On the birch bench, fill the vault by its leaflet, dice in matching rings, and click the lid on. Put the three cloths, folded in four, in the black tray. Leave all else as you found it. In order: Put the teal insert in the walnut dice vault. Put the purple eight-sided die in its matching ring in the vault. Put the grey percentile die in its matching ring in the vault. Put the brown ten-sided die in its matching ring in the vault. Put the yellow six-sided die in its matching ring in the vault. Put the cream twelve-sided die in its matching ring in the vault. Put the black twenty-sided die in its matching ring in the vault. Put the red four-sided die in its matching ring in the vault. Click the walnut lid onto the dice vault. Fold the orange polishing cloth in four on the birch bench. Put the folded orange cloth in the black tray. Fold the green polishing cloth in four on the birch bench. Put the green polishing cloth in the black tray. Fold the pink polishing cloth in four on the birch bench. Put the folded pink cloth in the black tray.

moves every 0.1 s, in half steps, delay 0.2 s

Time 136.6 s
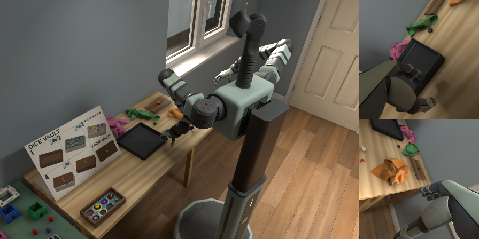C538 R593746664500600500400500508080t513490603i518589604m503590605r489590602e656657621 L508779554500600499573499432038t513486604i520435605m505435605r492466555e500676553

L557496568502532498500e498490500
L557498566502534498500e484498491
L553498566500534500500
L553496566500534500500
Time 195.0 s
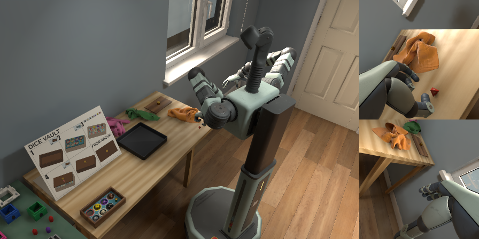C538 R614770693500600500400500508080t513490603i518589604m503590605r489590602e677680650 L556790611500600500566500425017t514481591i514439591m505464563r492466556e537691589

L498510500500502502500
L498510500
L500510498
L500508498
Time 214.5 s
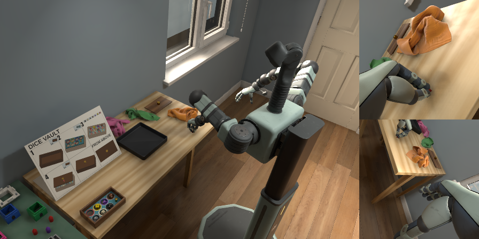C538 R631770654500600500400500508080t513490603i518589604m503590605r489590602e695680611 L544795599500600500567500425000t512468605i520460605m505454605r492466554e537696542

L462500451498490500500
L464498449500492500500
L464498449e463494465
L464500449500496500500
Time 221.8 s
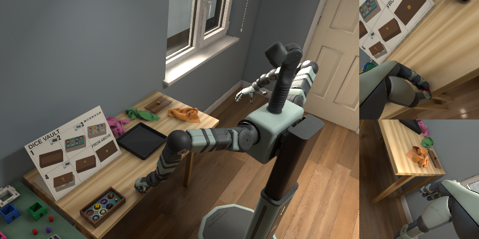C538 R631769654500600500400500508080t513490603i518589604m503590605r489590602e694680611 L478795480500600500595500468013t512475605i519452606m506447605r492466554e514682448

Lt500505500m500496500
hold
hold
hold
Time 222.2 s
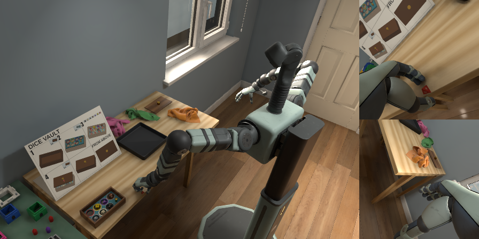C538 R631769654500600500400500508080t513490603i518589604m503590605r489590602e695680611 L478795480500600500595500468037t512485605i519437606m506436605r492466555e514682448

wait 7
L502498500
L504498500
hold
hold
hold
L502500498504502504500
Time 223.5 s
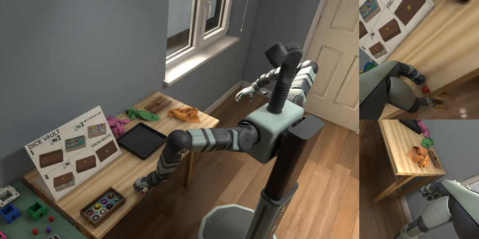C538 R631769654500600500400500508080t513490603i518589604m503590605r489590602e695680611 L478795481500600500595500468037t512486605i519436606m506436605r492466555e514681448

L504502496509508514500
L506504494511514520500
L506504494511516522500
L506502494511514522500
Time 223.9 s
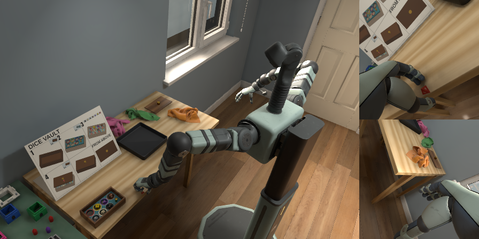C538 R631769654500600500400500508080t513490603i518589604m503590605r489590602e695680611 L478795480494600504593507465037t512486605i519436606m506436605r492466555e514683447

L508504494511514522500
L506504494511514522500
L506504492513516521500
L506502494513516521500
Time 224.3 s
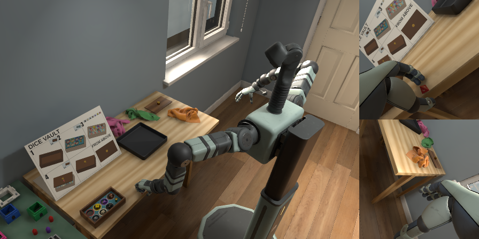C538 R631769654500600500400500508080t513490603i518589604m503590605r489590602e695680611 L479796480480597513587524456037t512486605i519436606m506436605r492466555e515691441

L506504494513514521500
L506504494511514522500
L506504494511514522500
L504502496509512516500
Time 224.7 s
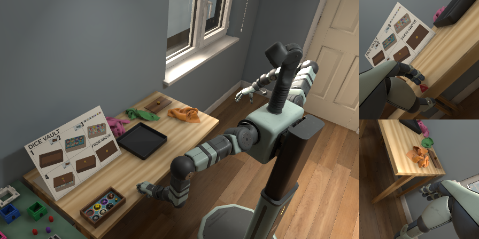C538 R631769654500600500400500508080t513490603i518589604m503590605r489590602e694680611 L479797479467591524576541450037t512486605i519436606m506436605r492466555e519701435

L502500498504506508500
hold
L502500500
hold
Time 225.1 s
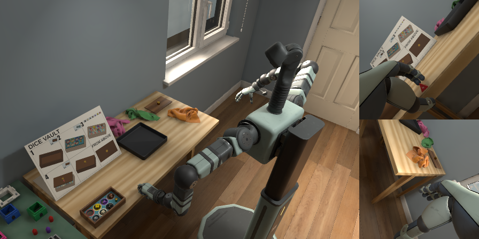C538 R631769654500600500400500508080t513490603i518589604m503590605r489590602e694680611 L479797478460587531568550447037t512486605i519436606m506436605r492466555e522709431

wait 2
L504500496
L506500494
L506500496
hold
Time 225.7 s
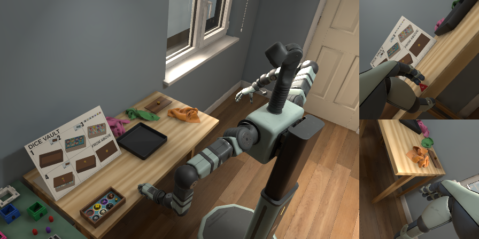C538 R631769654500600500400500508080t513490603i518589604m503590605r489590602e694680611 L480797478460587531569550447037t512486605i519436606m506436605r492466555e522709431

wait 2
Lt500494500i501504500m500504500
Lt500492500i501506500m500505500
Lm500505500
Lt500494500i500506500m500505500
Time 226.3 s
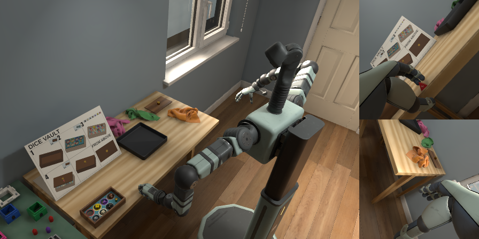C538 R631769654500600500400500508080t513490603i518589604m503590605r489590602e694680611 L480797478460587531569550447035t512485605i520437606m506437605r492466555e523709431

Lt500495500i500506500m500505500
Lt500495500i500506500m500506500
Lt500494500i500506500m500506500
Lt500494500i500506500m500506500
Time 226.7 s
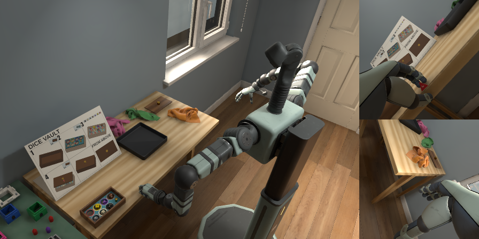C538 R631769654500600500400500508080t513490603i518589604m503590605r489590602e694680611 L480797478460587531569550447020t512476605i520445606m506444605r492466555e523709431

Lt500494500i500506500m500506500
Lt500494500i499507500m500506500
Lt500498499m500502499
Lt501495498i499502498m499503498r500500499
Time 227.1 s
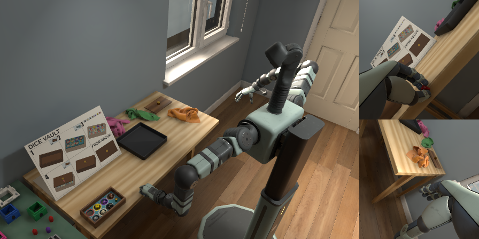C538 R631769654500600500400500508080t513490603i518589604m503590605r489590602e694680611 L480797478460587531569550447007t512470605i521452606m506450606r492466555e522709431

Lr500500498
Lm500501499
Lr500500498
hold
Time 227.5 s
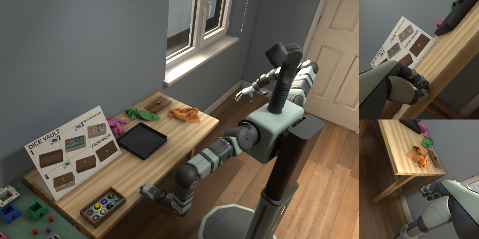C538 R631769654500600500400500508080t513490603i518589604m503590605r489590602e694680611 L480797478460587531569550447003t513468605i520454606m505452605r492466554e522709431

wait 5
L500502500
L498502500
L498504500
hold
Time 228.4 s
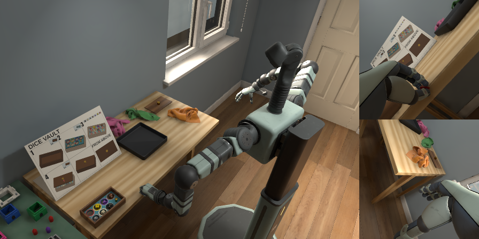C538 R631769654500600500400500508080t513490603i518589604m503590605r489590602e694680611 L480797478460587531569550447003t513468604i520453605m505451605r492466552e523709430

L498506502
hold
L498506500
hold
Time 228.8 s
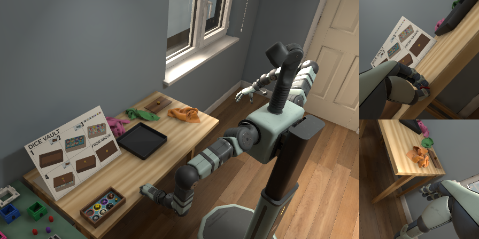C538 R631769654500600500400500508080t513490603i518589604m503590605r489590602e694680611 L480797478460586531569550447003t513468604i520454605m505452605r492466552e523709430

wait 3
Lt500501500i500499500m500499500
Lt499500500
Lt500499500
Lt500499500
hold
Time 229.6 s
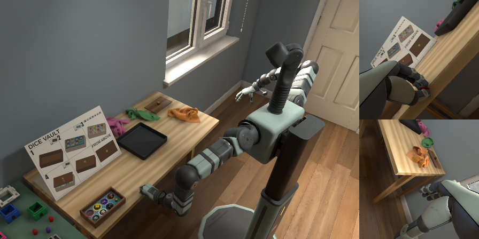C538 R631769654500600500400500508080t513490603i518589604m503590605r489590602e694681611 L480797478460586531569550447004t512469605i520454604m505451604r492466552e523709430

Lm500499500
hold
hold
hold
L498502500
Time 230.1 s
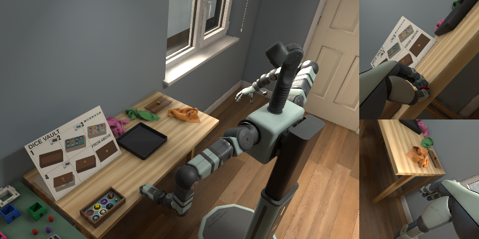C538 R631769654500600500400500508080t513490603i518589604m503590605r489590602e694680611 L480797478460586531569550447005t512469605i520454604m505451604r492466552e523709430

L498500500m500499500
hold
L500500498i500499500
Lm501499500
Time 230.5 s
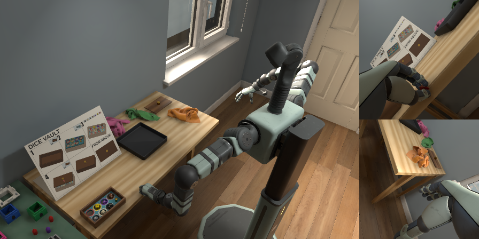C538 R631769654500600500400500508080t513490603i518589604m503590605r489590602e694681611 L480797478460587531569550447005t512469605i520453605m505450604r492466552e523709431

Li500499500
Li500499500
hold
Li500499500m500499500
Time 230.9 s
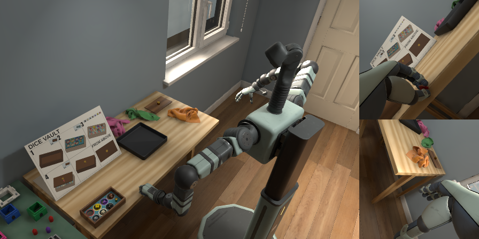C538 R631769654500600500400500508080t513490603i518589604m503590605r489590602e694680611 L480797478460587531569550447006t512469605i520452605m506448605r492466552e522709431

hold
Li500499500
Lm501499500
Li500499500
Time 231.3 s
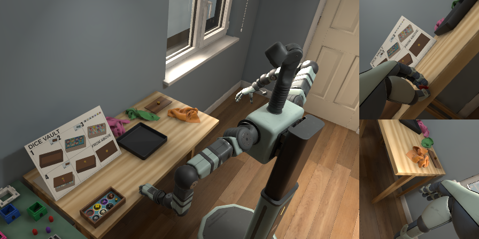C538 R631769654500600500400500508080t513490603i518589604m503590605r489590602e694680611 L480797478460587531569550447007t512469605i520451605m506447605r492466552e523709431

hold
Li500499500m500499500
hold
Li500499500
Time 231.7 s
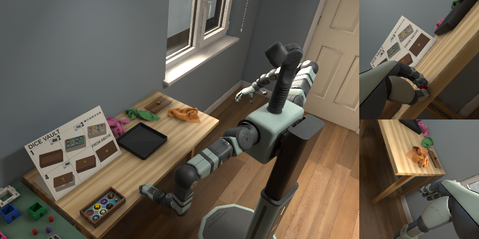C538 R631769654500600500400500508080t513490603i518589604m503590605r489590602e694680611 L480797478460587531569550447008t512469605i520449605m507447605r492466552e523709431

Li500499500m500499500
hold
Li500499500m500499500
hold
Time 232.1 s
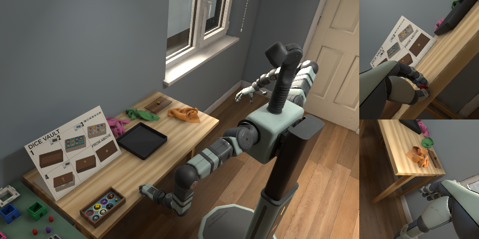C538 R631769654500600500400500508080t513490603i518589604m503590605r489590602e694680611 L480797478460587531569550447009t512468605i520448605m507445605r492466552e523709431

Lt500501500i500499500
Li500499500
Li500499500
L502500500i500498500
hold
Li500498500
hold
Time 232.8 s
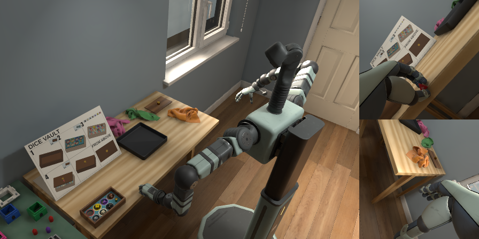C538 R631769654500600500400500508080t513490603i518589604m503590605r489590602e694680611 L480797478460587530569550447011t512469605i520446605m507445605r492466552e523709430

hold
L500500498i499501500m500501500
hold
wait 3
Lm500501500
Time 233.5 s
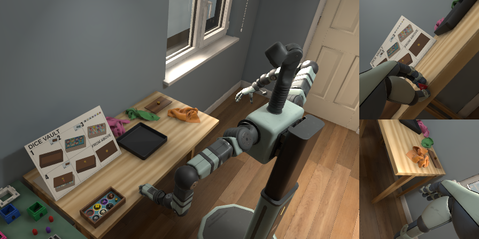C538 R631769654500600500400500508080t513490603i518589604m503590605r489590602e694680611 L480797478460587531569550447011t512469605i519446605m507446605r492466552e523709430

hold
hold
Li499501500
Lm500501500
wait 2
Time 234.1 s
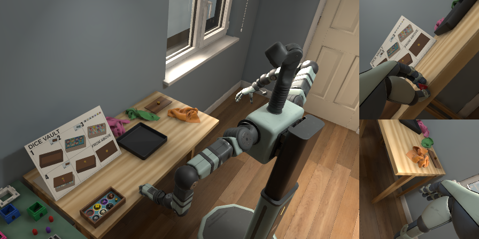C538 R631769654500600500400500508080t513490603i518589604m503590605r489590602e694680611 L480797478460587531569550447010t512469605i519446605m507446605r492466552e523709430

Lt500497500i501501501m499502501r500501503
Lt500495500i502503501m499504501
Lt500495500i501504500m499505500
Lt500500499i500506500m499500500
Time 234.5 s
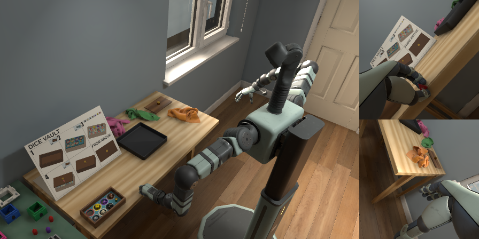C538 R631769654500600500400500508080t513490603i518589604m503590605r489590602e694680611 L480797478460587531569550447010t512469605i519447605m507447605r492466553e523709430

Lt500497499i500502500m499503499
L502502498t501495498i500501499r500499499
hold
Lr500499498
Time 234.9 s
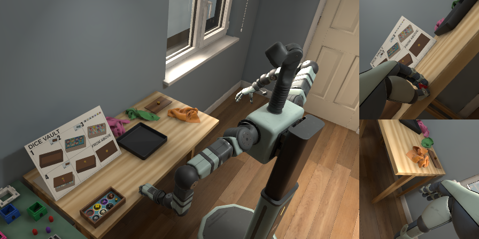C538 R631769654500600500400500508080t513490603i518589604m503590605r489590602e694680611 L480797478460587531569550447006t512467605i520450606m505448606r492467555e523709430

Lt500498500
L502500498i500501500
hold
L500498498
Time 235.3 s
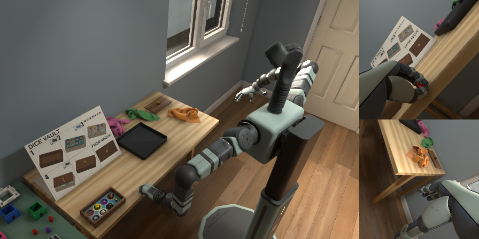C538 R631769654500600500400500508080t513490603i518589604m503590605r489590602e694680611 L480797478460586531568550447002t513464604i520450605m505448606r492466553e523709430

L500496498r500500499
L500494500t500498499m500502499
L502492500
L502490500
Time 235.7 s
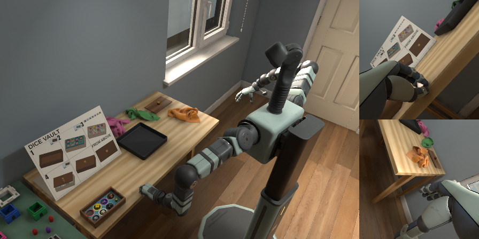C538 R631769654500600500400500508080t513490603i518589604m503590605r489590602e694680611 L480797478460587530569550447000t513464604i520451605m505451605r492466553e522709431

L500492500m500501500
L496492502498500496500
L492492504494500490500t500503501r500501503
L488492508487500484500t500501501i500504500m500503500
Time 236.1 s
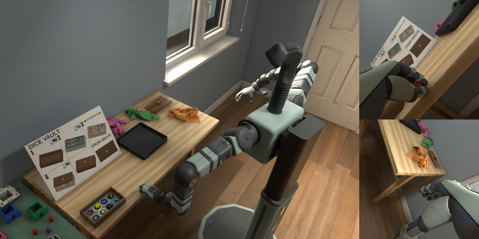C538 R631769654500600500400500508080t513490603i518589604m503590605r489590602e694680611 L480795478461587530569550447000t513462603i520451605m505452605r492466552e522707431

L484492511483500481500m500504500
L480492511483500477500i500504500m500504500e481438533
L476492509483498477500i500504500m500504500e485442533
L476492505485494479500t500498500i499501500m500501500e485448537
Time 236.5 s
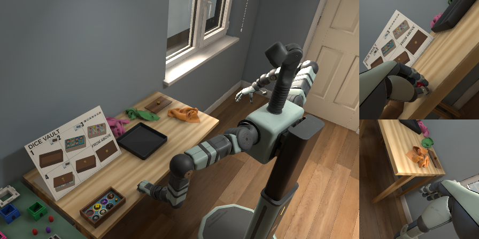C538 R631769654500600500400500508080t513490603i518589604m503590605r489590602e694680611 L477794480470592523573538444000t513464604i520454605m505454605r492467555e517698437

L478492503485494483500t500497499r500500499e487460535
L488494500492496488500t500496499i499501499m500500499r500499498
L496496500
hold
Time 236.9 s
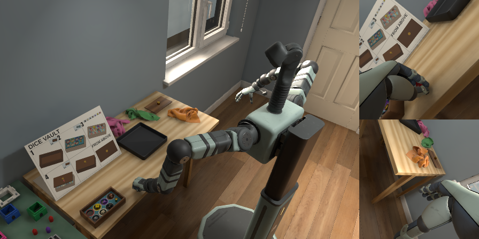C538 R631769654500600500400500508080t513490603i518589604m503590605r489590602e694680611 L473793481484598512579520442000t513463604i520455605m505457605r492467555e514687444

Lm500501500
L500498498r500500499
L496494494500496502500
L490488490500490502500
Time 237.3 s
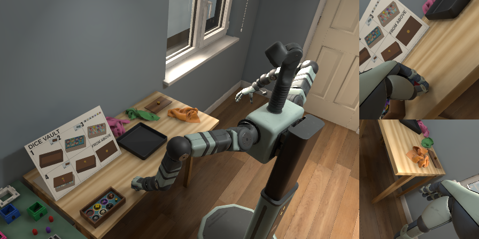C538 R631769654500600500400500508080t513490603i518589604m503590605r489590602e694680611 L472793481486599511580517443000t514461604i519457604m505456605r492466553e514686445

L483480487500486500500
L479476483498482500500
L477476483498480500500
L477476483500480500500
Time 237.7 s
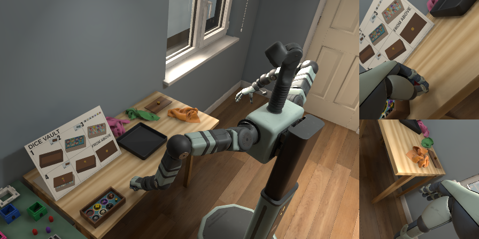C538 R631769654500600500400500508080t513490603i518589604m503590605r489590602e694680611 L470791479485598510583518448000t514461604i519457604m505456605r492466552e514684446

L475476483500480502500
L475478481500480502500
L477482483500482500500
L479486483500482500500
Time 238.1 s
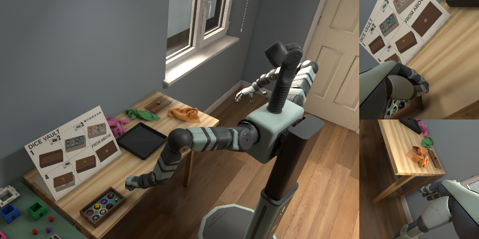C538 R631769654500600500400500508080t513490603i518589604m503590605r489590602e694680611 L465786476484598507590517460000t514461604i519457604m505456605r492466552e514679448

L479490485500480502500
L479492485500480502500
L479494485500480502500
L479494485500480502500e502504494
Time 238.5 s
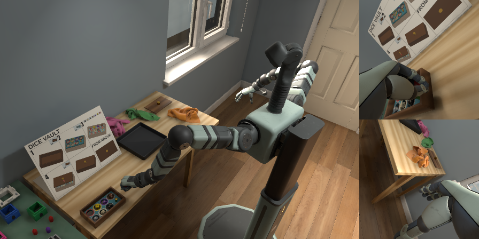C538 R631769654500600500400500508080t513490603i518589604m503590605r489590602e694680611 L460783472483598504595518474000t514461604i519457604m505456605r492466552e515677449

L479496483500480500500
L479496485500482500500
L481496485500482502500
L481496485500480502500
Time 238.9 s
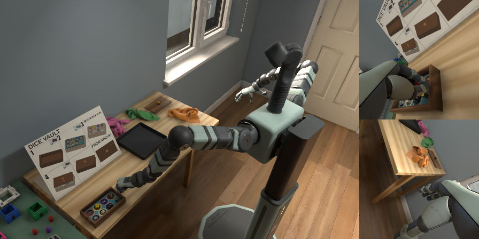C538 R631769654500600500400500508080t513490603i518589604m503590605r489590602e694680611 L455782469482598502597519488000t514461604i519457604m505456605r492466552e515677449

L481496485498480500500
L479496485498480500500
L479496485500480502500
L479494483500480502500
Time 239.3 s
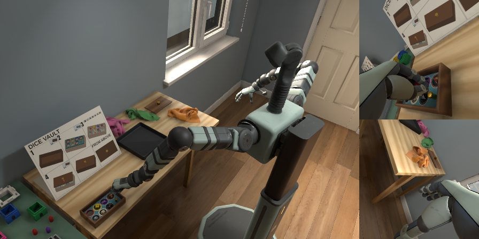C538 R631769654500600500400500508080t513490603i518589604m503590605r489590602e694680611 L450782466481598499598519501000t514461604i519457604m505456605r492466552e515678449

L481494483500482502500
L481496485500482502500
L481496485500480500500
L479496485500480500500
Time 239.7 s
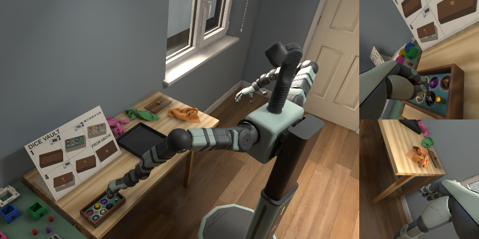C538 R631769654500600500400500508080t513490603i518589604m503590605r489590602e694680611 L445781463480598496597520515000t514461604i519457604m505456605r492466552e514680448

L479496485500480502500
L481496485500480502500
L481494485500482502500
L481496485500482500500
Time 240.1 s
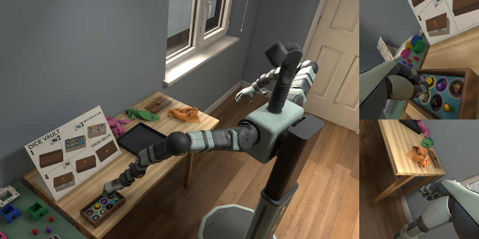C538 R631769654500600500400500508080t513490603i518589604m503590605r489590602e694680611 L441781460481598493593521529000t514461604i519457604m505456605r492466552e513684448

L479496485500480502500e492520510
L479496485498480502500
L479498483498480502500
L479498483498482502500
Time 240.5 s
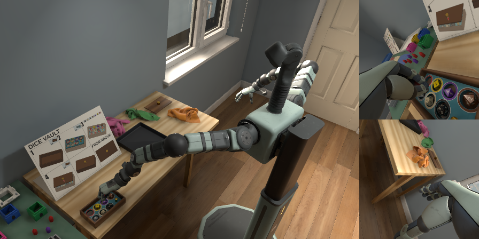C538 R631769654500600500400500508080t513490603i518589604m503590605r489590602e695680611 L436780457481598491588521542000t514461604i519457604m505456605r492466552e511688450

L479498483498482502500
L479498483498480502500
L479500485498480504500
L479500485498482504500
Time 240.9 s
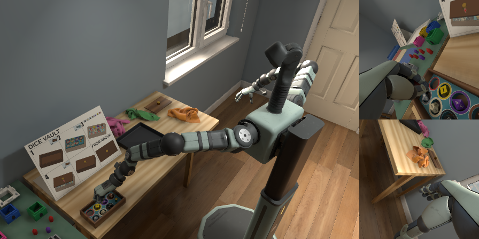C538 R631769654500600500400500508080t513490603i518589604m503590605r489590602e695680611 L431780453481597487581523554000t514461604i519457604m505456605r492466552e508691456

L479502483498482502500
L479504483500482502500
L481506483498482502500
L483512487498482502500
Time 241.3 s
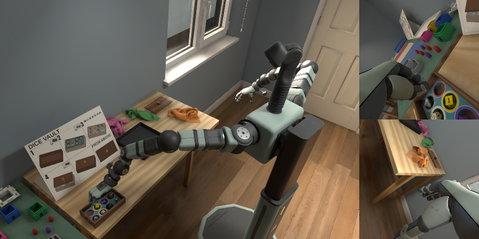C538 R631769654500600500400500508080t513490603i518589604m503590605r489590602e695680611 L427781449482597483572525565000t514461604i519457604m505456605r492466552e505696465

L490518490500488502500
L496520494500492502500
L500510496
hold
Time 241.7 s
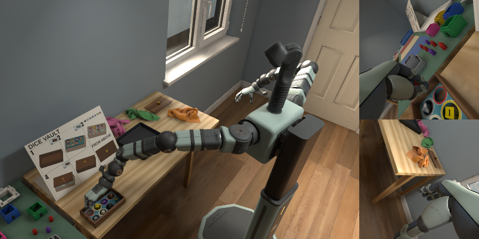C538 R631769654500600500400500508080t513490603i518589604m503590605r489590602e695680611 L423784447483597480564526572000t514461604i519457604m505456605r492466552e504705473

hold
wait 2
L502500500
L502504500
L502506502
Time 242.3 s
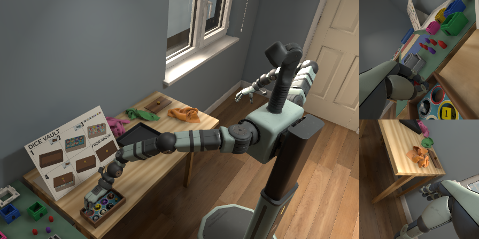C538 R631769654500600500400500508080t513490603i518589604m503590605r489590602e695680611 L423785446483596480562527574000t514461604i519457604m505456605r492466552e504708475

L502508502502500500500
L502508502
L502508500
L502508500
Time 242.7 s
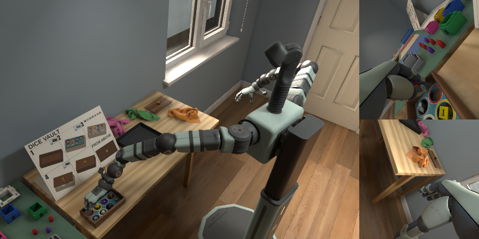C538 R631769654500600500400500508080t513490603i518589604m503590605r489590602e695680611 L422787447483596480562526574000t514461604i519457604m505456605r492466552e504710475

L502508500500502500500
L502508500
L502506500
L502504500
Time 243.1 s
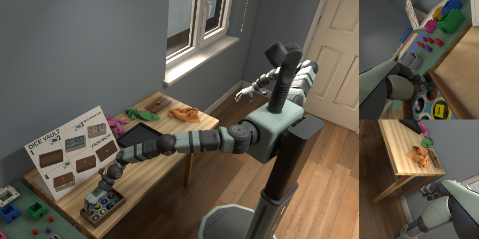C538 R631769654500600500400500508080t513490603i518589604m503590605r489590602e695680611 L422789447483597481563526574000t514461604i519457604m505456605r492466552e504712476

L502502498
L502502498
L502504500
hold
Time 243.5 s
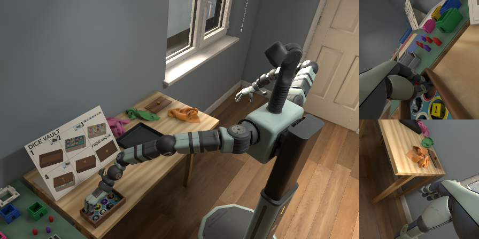C538 R631769654500600500400500508080t513490603i518589604m503590605r489590602e695680611 L422791447483597480563526573000t514461604i519457604m505456605r492466552e504713477

L504502498
L504502498
hold
hold
